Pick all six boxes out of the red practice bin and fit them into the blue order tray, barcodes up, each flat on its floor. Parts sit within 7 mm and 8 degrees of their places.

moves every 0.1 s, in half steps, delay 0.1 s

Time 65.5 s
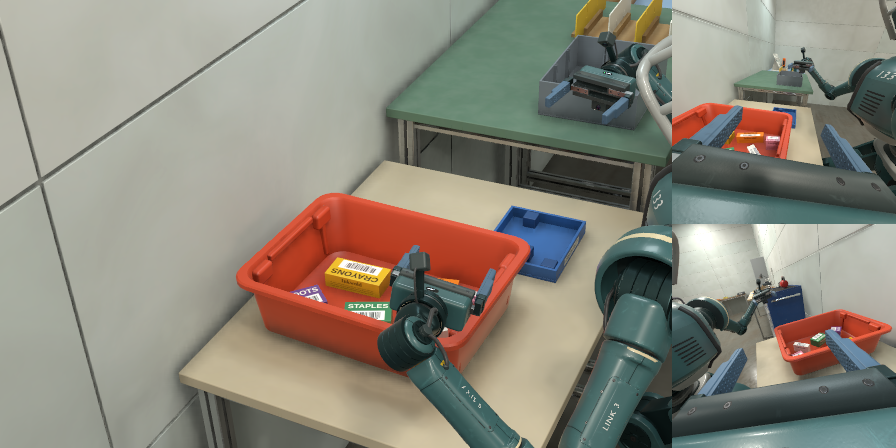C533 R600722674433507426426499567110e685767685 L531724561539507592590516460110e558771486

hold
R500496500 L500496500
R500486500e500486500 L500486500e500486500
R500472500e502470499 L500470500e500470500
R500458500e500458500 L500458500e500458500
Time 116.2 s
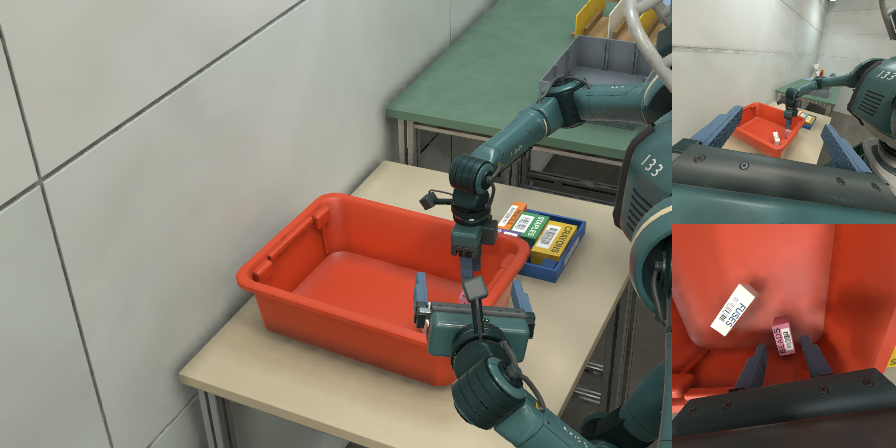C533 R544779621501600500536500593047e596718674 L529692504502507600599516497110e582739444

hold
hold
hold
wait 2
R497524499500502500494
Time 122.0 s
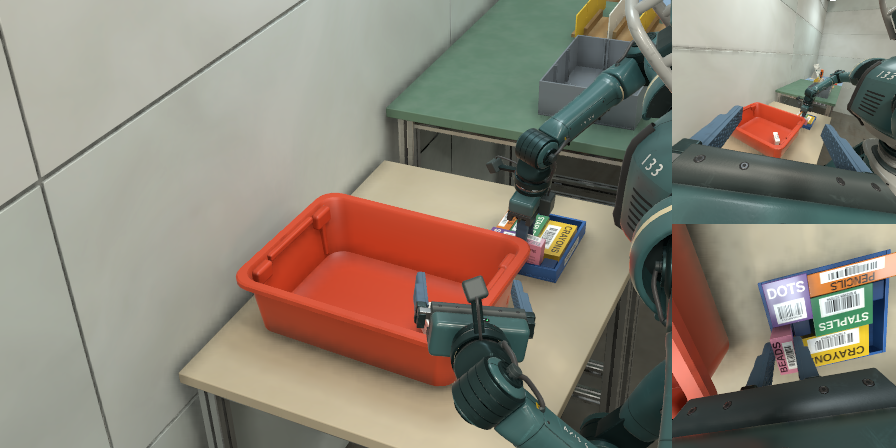C533 R575784658496600507551496586027e638705689 L529692504502507600599516497110e583739444

R496520508484500490500
R497516505490500495500
R501510502
R502504499
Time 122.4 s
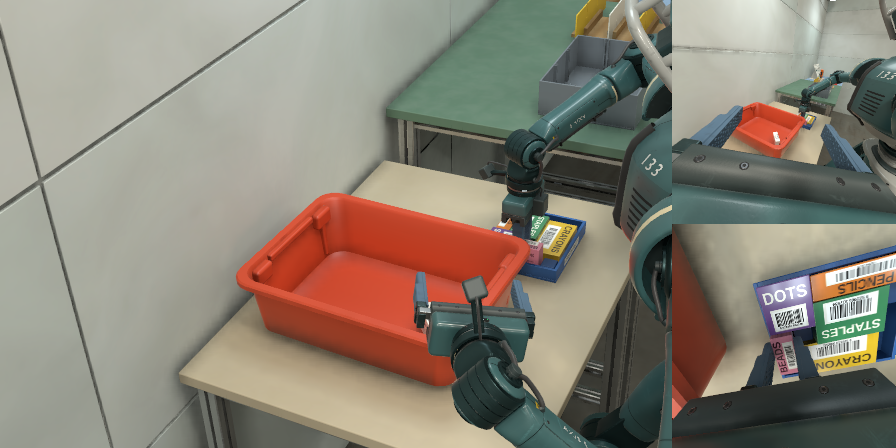C533 R574787659500600500550500586027e638706689 L529692504502507600599516497110e583739444

R500500500
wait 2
R500500500499500498510
R500500500499500498508
hold
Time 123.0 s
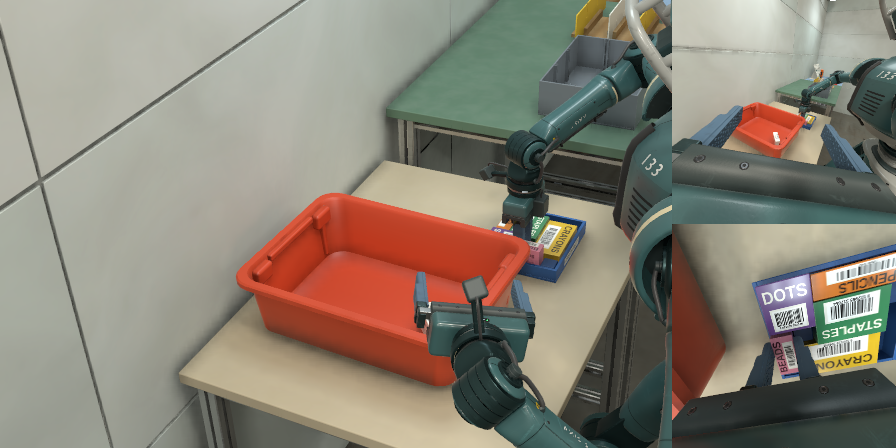C533 R574788659501600499551500586036e637706689 L529692504502507600599516497110e583739444

hold
hold
hold
R500474500
R500446500
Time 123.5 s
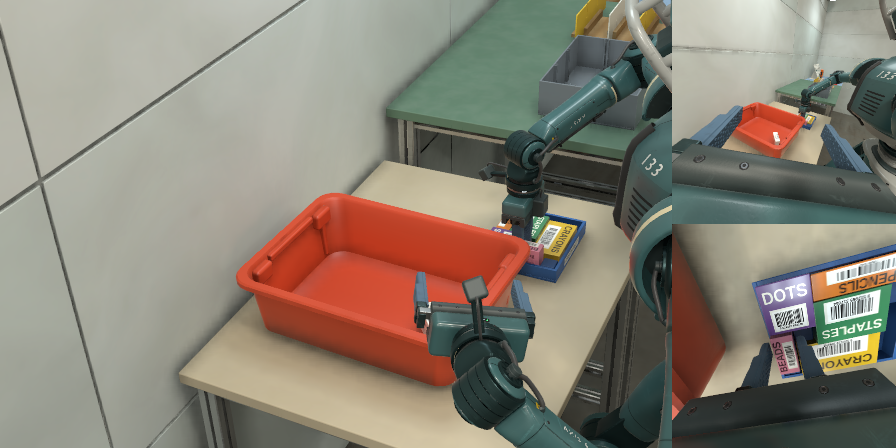C533 R574786659501600499551500586035e638706689 L529692504502507600599516497110e583739444

R497422497503504501500
R488410489503512501500
R473410475503520501500e476484503
R458418459505528503511
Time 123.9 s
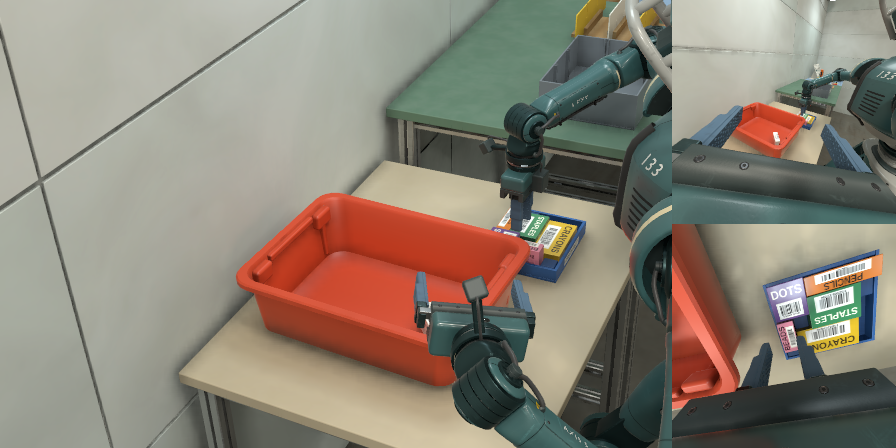C533 R571768657499600501557500582035e638701690 L529692504502507600599516497110e583739444

R445436446505532503500
R436452436505534503500
R430470432506532505500
R427484428506532505500
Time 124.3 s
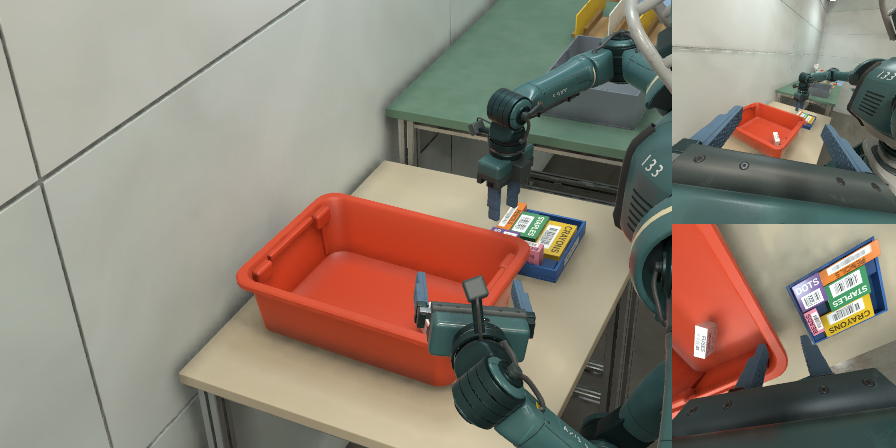C533 R558757644497600505575498566046e618704687 L529692504502507600599516497110e582739444

R427498428506534505500
R427506428506534505500
R427516428506532505500
R429526428506532505500
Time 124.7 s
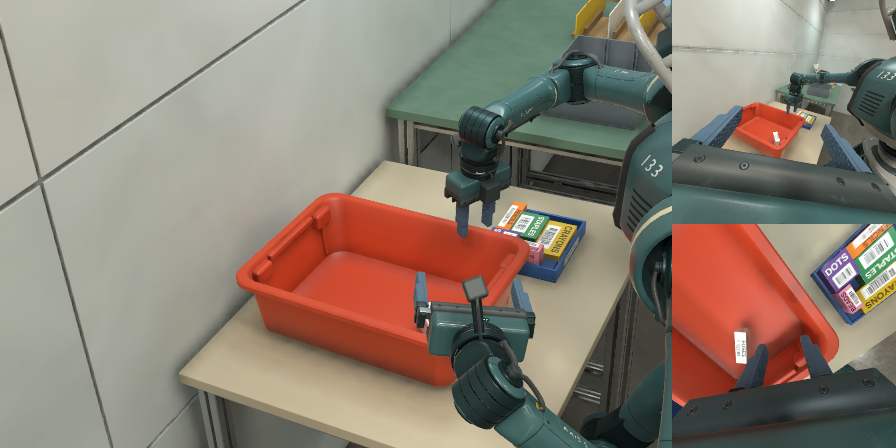C533 R543758628497599510589498546046e596709677 L529692504502507600599516497110e582739444

R432536431506532505500
R435546434504532505500e430522432
R442560443503524503500
R452570452501516504500
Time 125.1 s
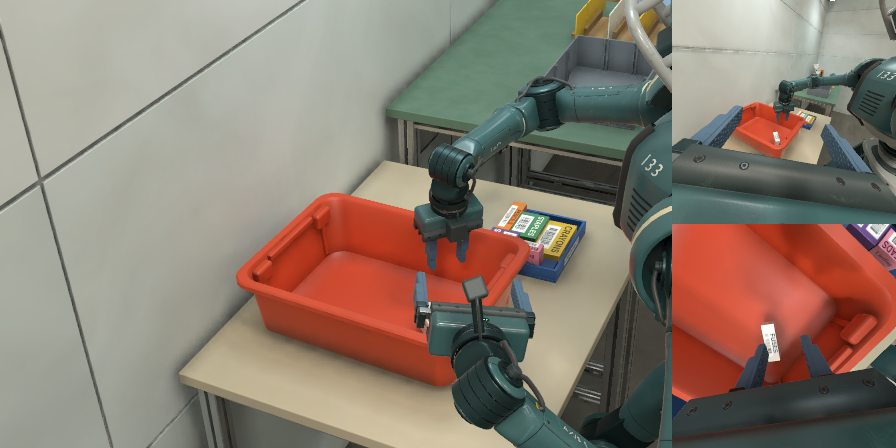C533 R530767615498599515597499525046e580715662 L529692504502507600599516497110e583739444

R468570466
R484560482
R494542494
R498524501
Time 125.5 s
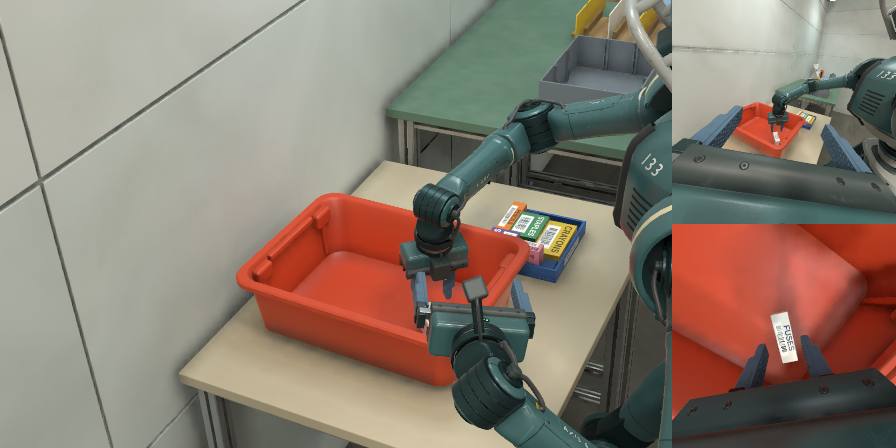C533 R525780610497599515597499522046e578720656 L529692504502507600599516497110e583739444

R501510502
R500504500500500500500
R500500500
hold
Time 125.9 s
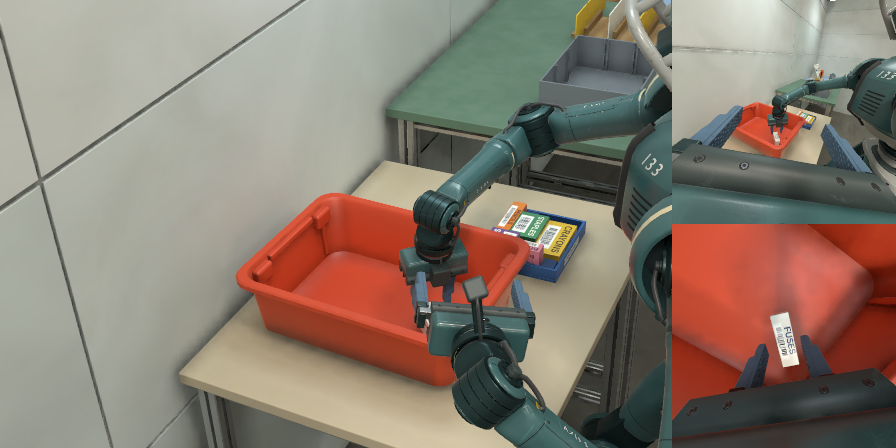C533 R525781610497599515597499522046e578721656 L529692504502507600599516497110e583739444

hold
R499520498
R501540497500500500494
R503542497
R502528499
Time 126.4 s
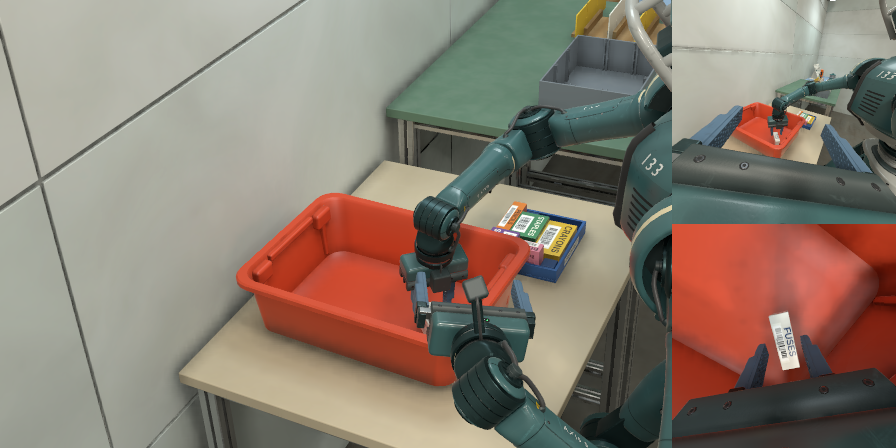C533 R525786610497599515597499522040e578723654 L529692504502507600599516497110e583739444

R500518500
R498512501
hold
R500502500
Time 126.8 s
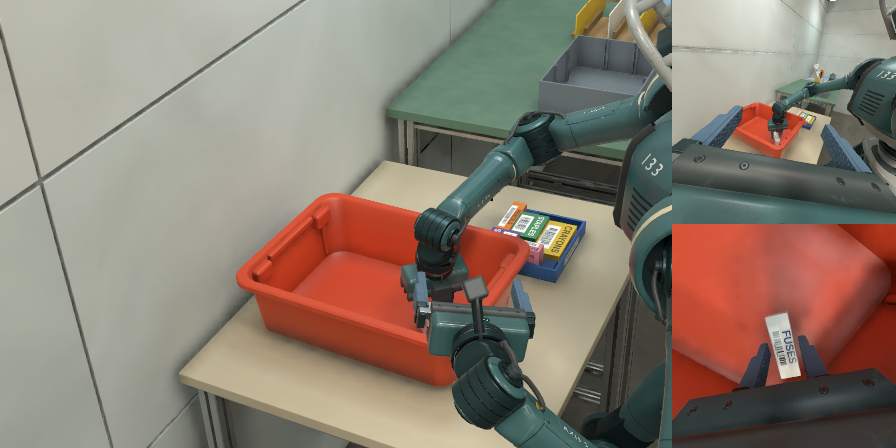C533 R525790609497599515597499522040e579725654 L529692504502507600599516497110e583739444

R500500500500500500474
hold
hold
hold
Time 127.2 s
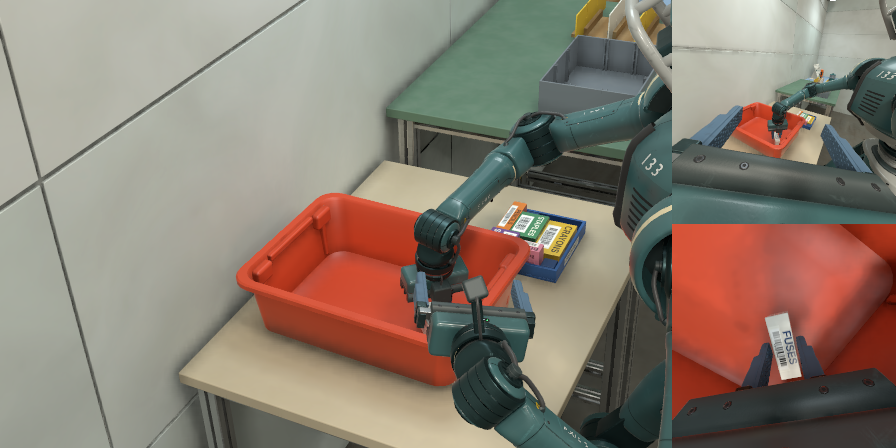C533 R525790609497599515597499522028e579725654 L529692504502507600599516497110e583739444

hold
hold
R503474501
R504446505
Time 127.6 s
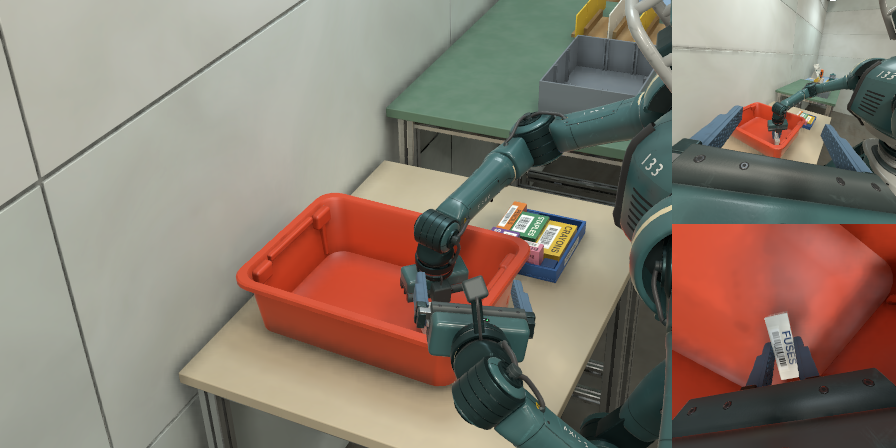C533 R525788609497599515597499522027e579724654 L529692504502507600599516497110e583739444

R509420514
R519408521
R530406535
R539416544
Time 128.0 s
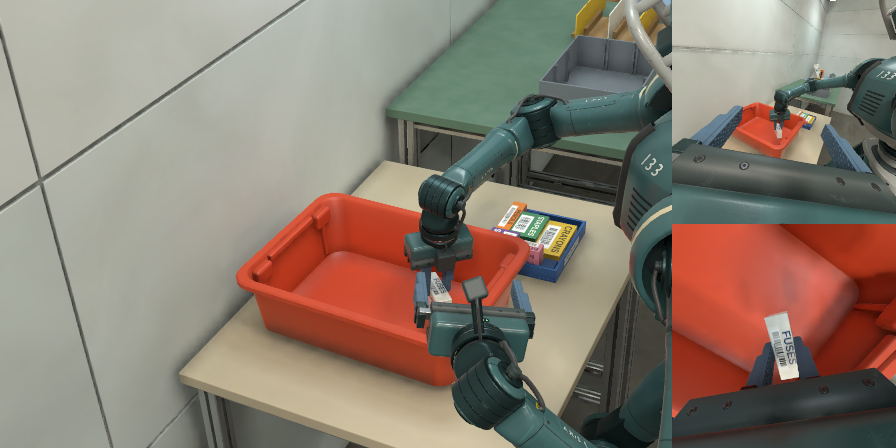C533 R529770614496599515597500522027e581716662 L529692504502507600599516497110e583739444

R549428556501496497500
R558436564499492498500
R564450570499482498500
R567462573499472498500
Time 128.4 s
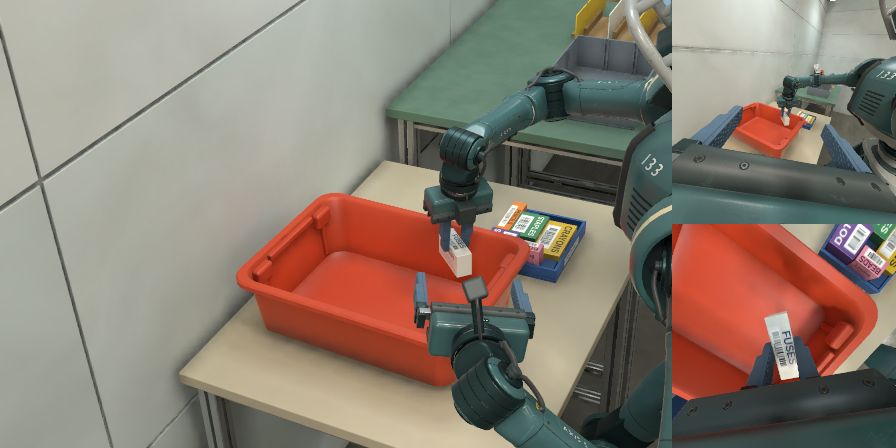C533 R540756627496599514596500529027e592710674 L529692504502507600599516497110e583739444

R569474575497466497500
R572482576497466497500
R573488578499466496500
R573496578499464496500
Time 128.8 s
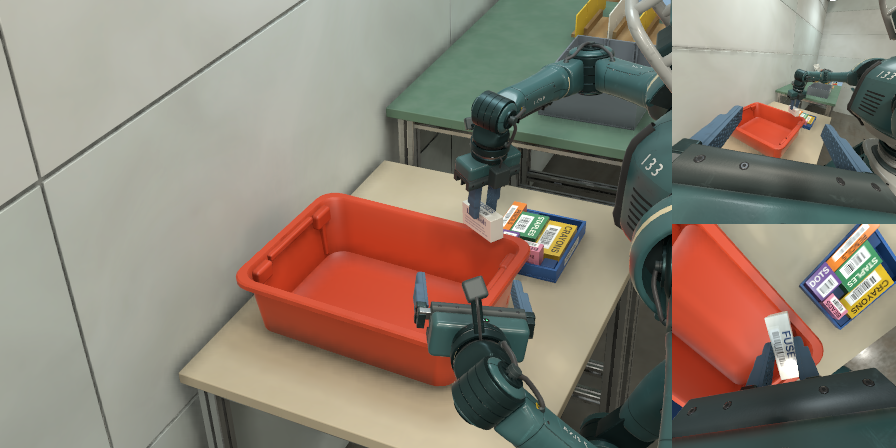C533 R555752643494599511586499552027e614704686 L529692504502507600599516497110e583739444

R571502579497464497500
R573508578497466497500
R573512578497466497500
R572516576497466497500
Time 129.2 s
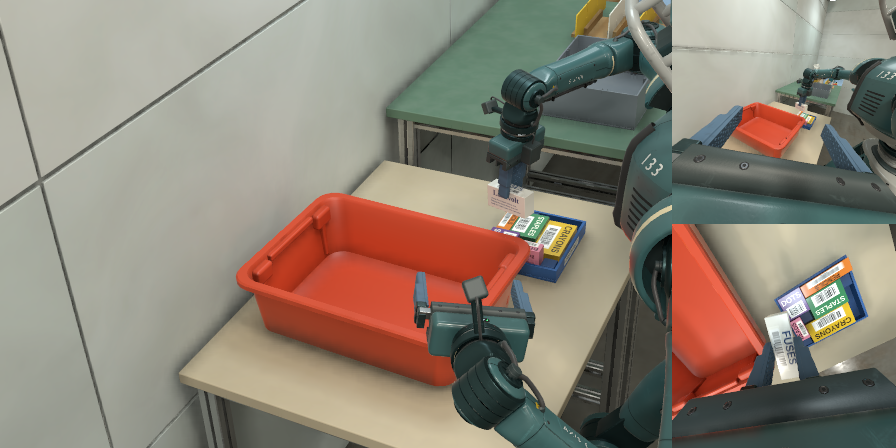C533 R571753659493600507569499572027e641697690 L529692504502507600599516497110e583739444

R569522575499466496500
R569528575499468498500
R568534575499476498500e583466476
R566538571497486499500e568472475
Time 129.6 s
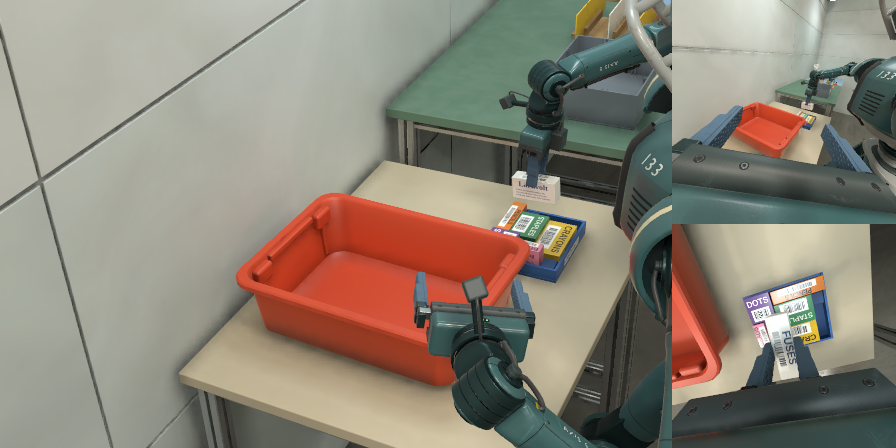C533 R586759675494600505552499585027e661689686 L529692504502507600599516497110e583739444

R563546566e554476477
R557556562
R542560546
R525554528
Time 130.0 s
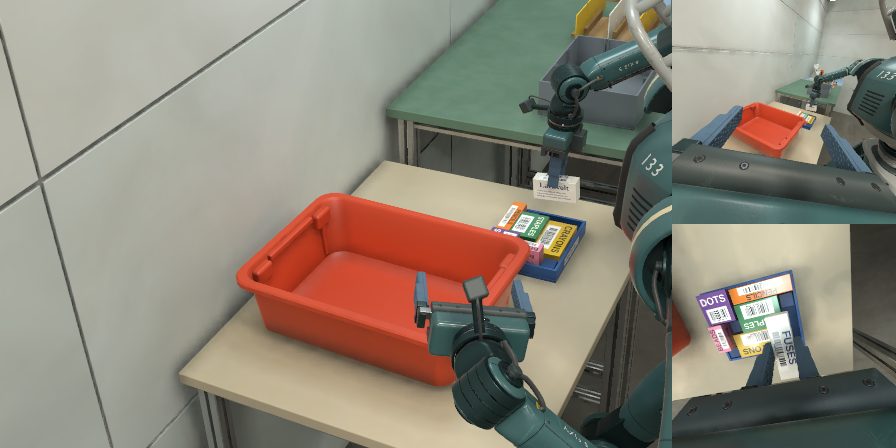C533 R597770688494600504550500587027e669685682 L529692504502507600599516497110e583739444

R512538511
R503520503
R499508498
R499502498
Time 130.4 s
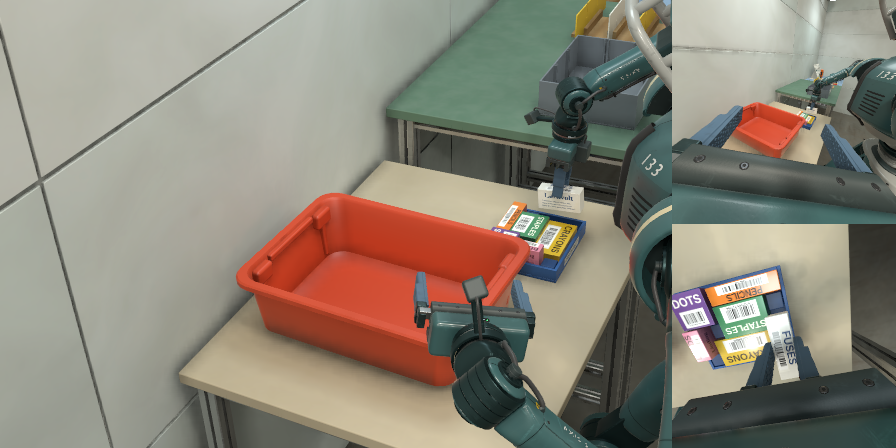C533 R599776690494600504550500587027e668686683 L529692504502507600599516497110e583739444

hold
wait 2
R500510500
R499522498501500502500
R499528498
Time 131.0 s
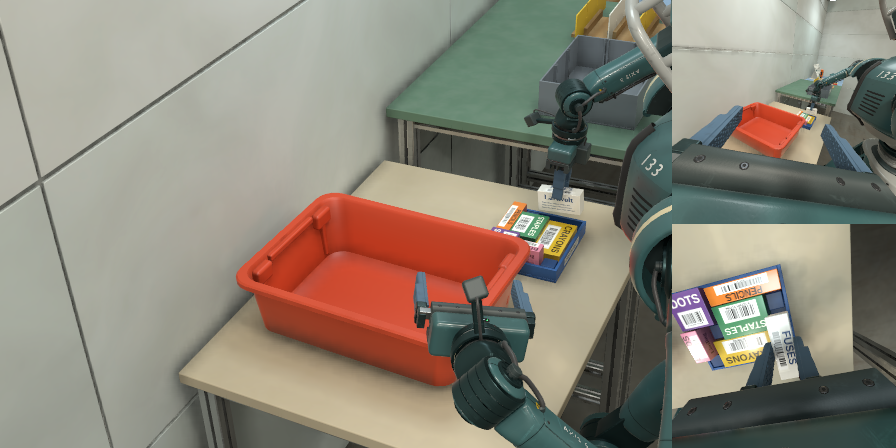C533 R598778689493600504550500587027e667686683 L529692504502507600599516497110e583739444

R499526498
R497516497
R496508495
R497506497
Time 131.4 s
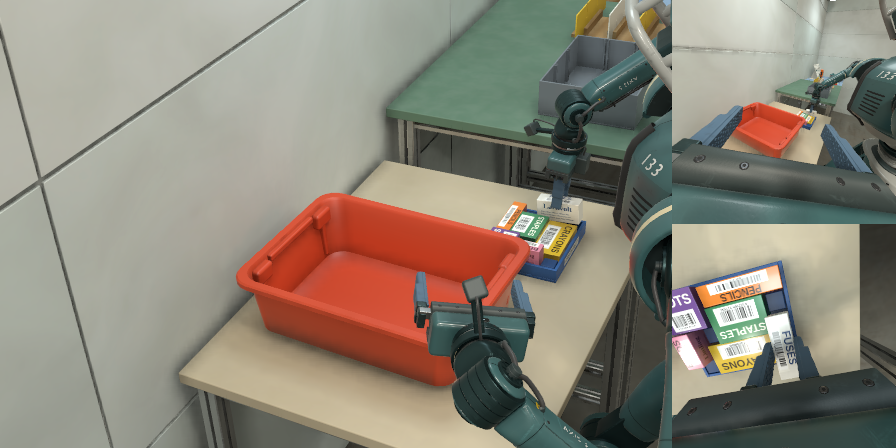C533 R598782689493600504550500587027e665687684 L529692504502507600599516497110e583739444

R499510498
R498508501
R497504503
R497504503
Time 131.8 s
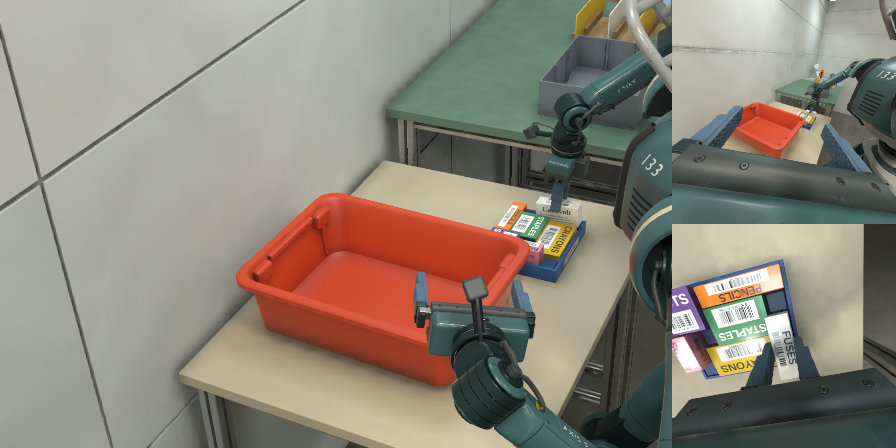C533 R598783689493600504550500587027e664688685 L529692504502507600599516497110e583739444

R499512503501500502500
R502524499504500507500
R505530496508500512500
R503522497505500511500
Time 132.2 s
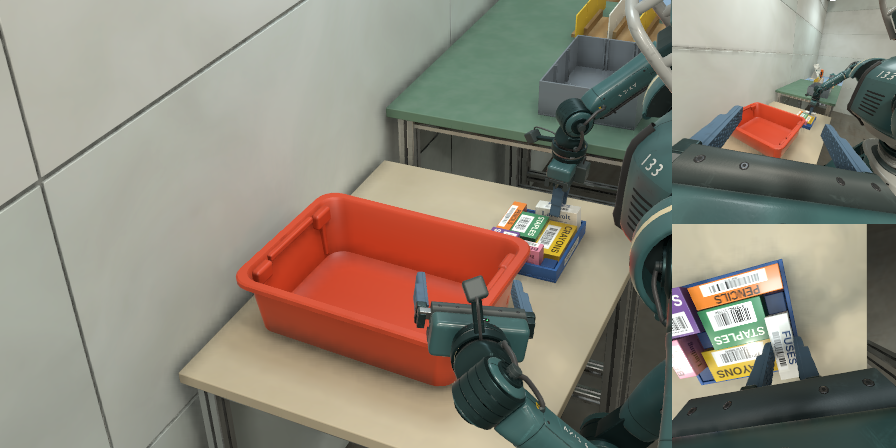C533 R598788689488599507550499587027e664688685 L529692504502507600599516497110e583739444

R502512499
hold
hold
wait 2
R500502500500500500510
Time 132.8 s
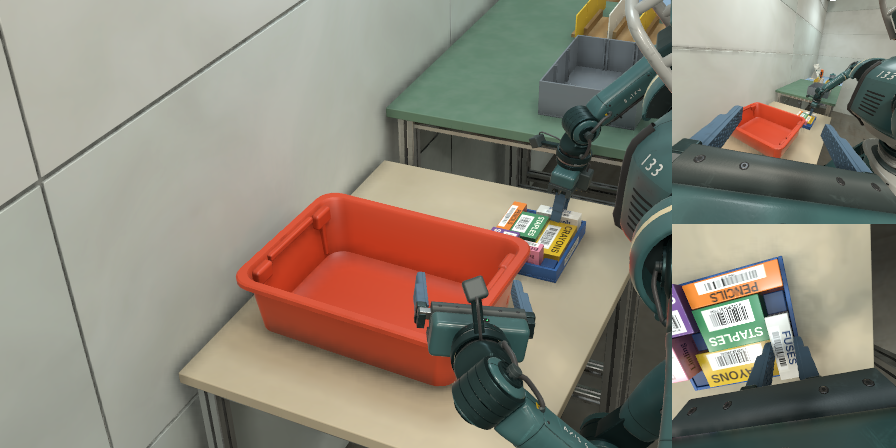C533 R598789689486599508550500587027e664688685 L529692504502507600599516497110e583739444

R500502500500500500508
hold
hold
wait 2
R500474500
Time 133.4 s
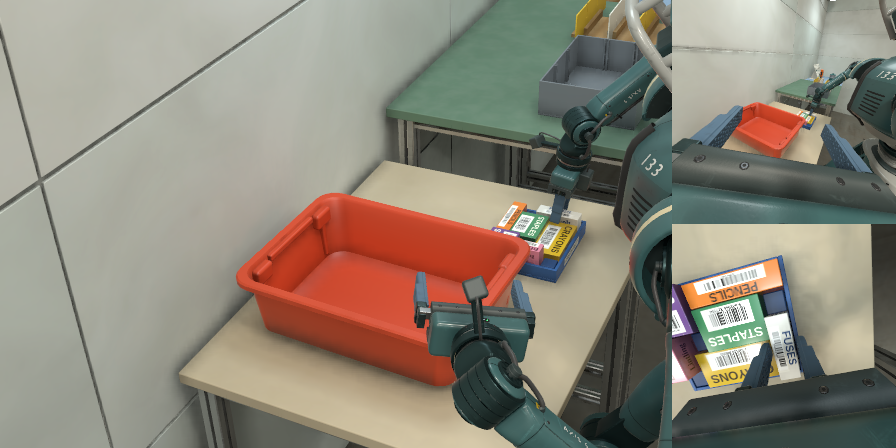C533 R598789689486599508550500587035e664688685 L529692504502507600599516497110e583739444

R500446500
R500422500
R499410503503500503500e545478476
R493406504507500510500
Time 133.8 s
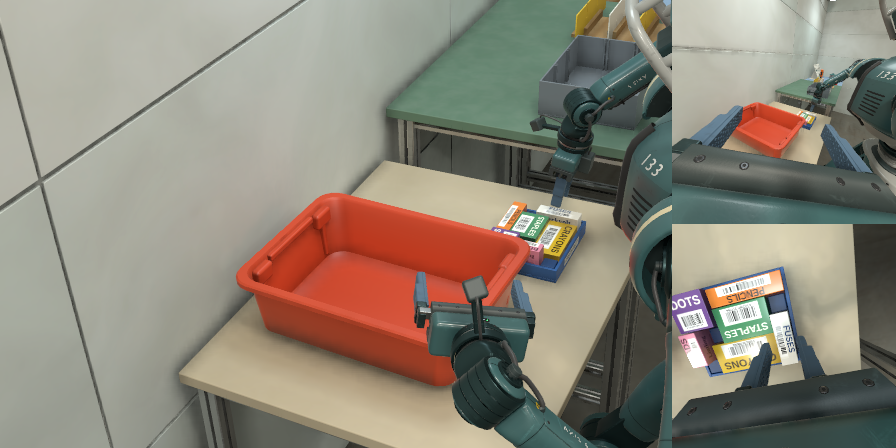C533 R598775689485599509550500587035e671683681 L529692504502507600599516497110e583739444

R490410507510500518500
R487438510514500525500
R483462514518500530500
R483478514518500530500
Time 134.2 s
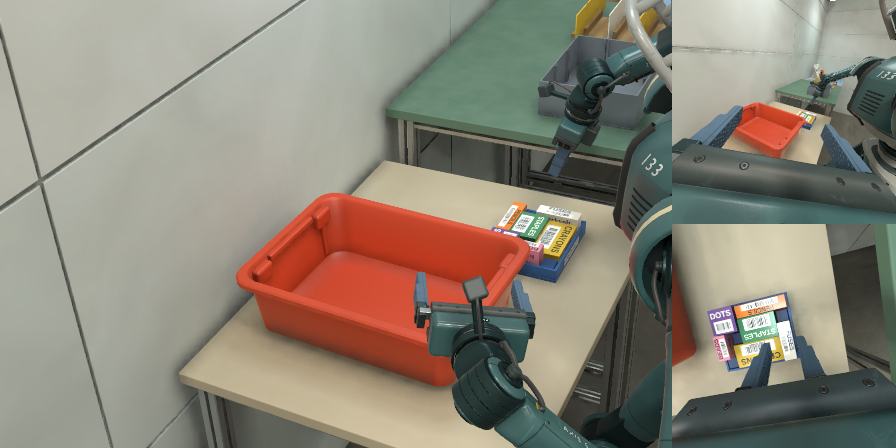C533 R595760691469593519550499586035e680679675 L529692504502507600599516497110e583739444

R485482511516500531540
R485484511516500533540
R484484509516498531540
R486486509514498525540
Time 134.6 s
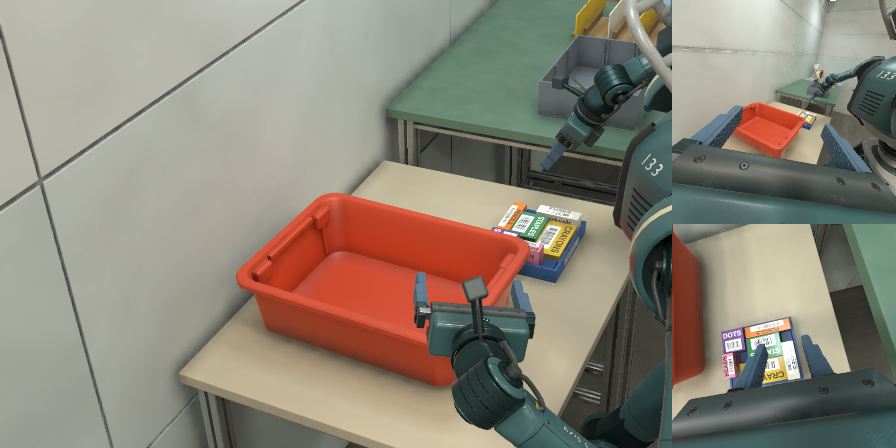C533 R592757693450581529550500587057e686679670 L529692504502507600599516497110e583739444

R490488507512500519540
R495494504505500511540
R498498501501500504535
hold
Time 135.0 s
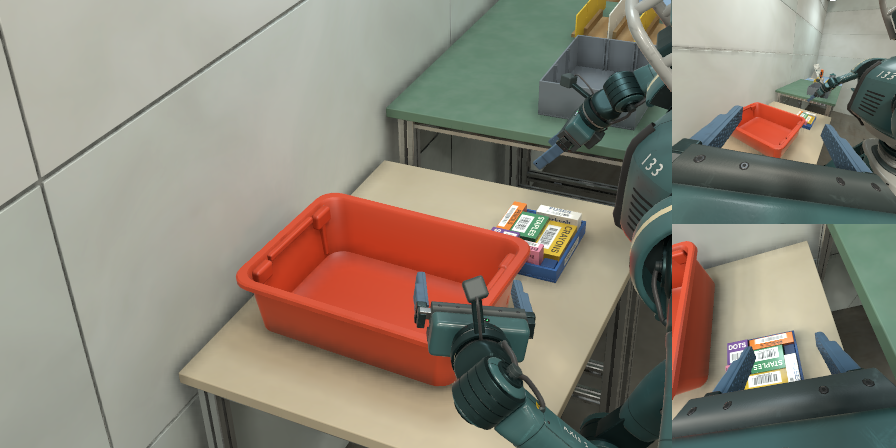C533 R591755694442575533550500587093e689681668 L529692504502507600599516497110e583739444

hold
hold
hold
hold
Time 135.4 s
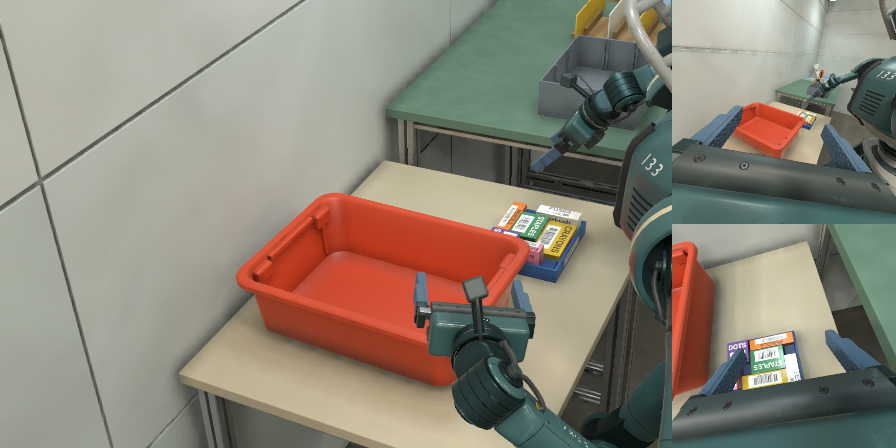C533 R591755694443575533550500587110e689681668 L529692504502507600599516497110e583739444

hold
hold
hold
hold
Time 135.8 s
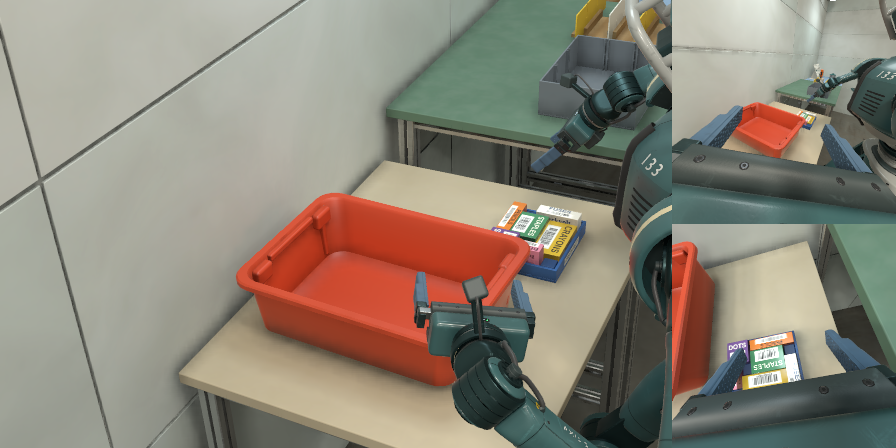C533 R591755694443575533550500587110e689681668 L529692504502507600599516497110e583739444

hold
hold
hold
hold
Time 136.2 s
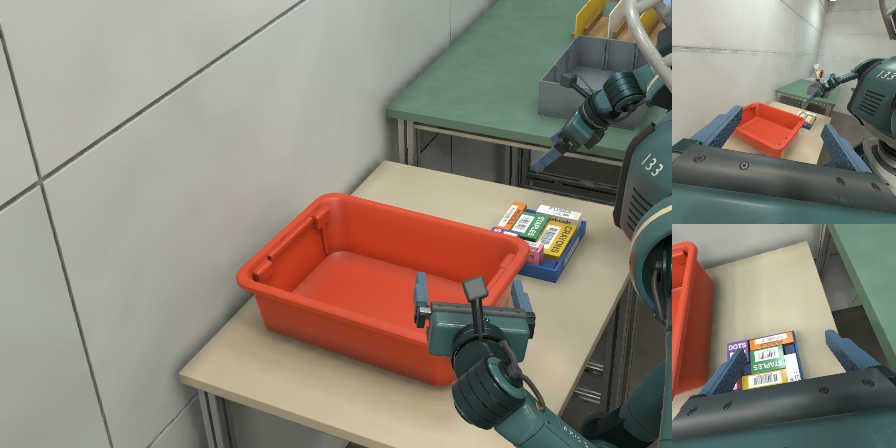C533 R591755694443575533550500587110e689681668 L529692504502507600599516497110e583739444

done
